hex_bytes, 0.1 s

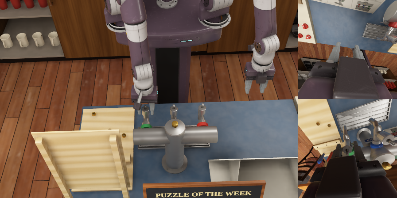R -66 1078 851, 0 100 1, 100 0 -7, 39. L 348 1009 883, 0 100 1, -100 0 1, 44. Base. Camera 1326, -4 76 64, 100 5 0

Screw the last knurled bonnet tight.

800800800800800800F9A7FE8067FD80080080088E800800800
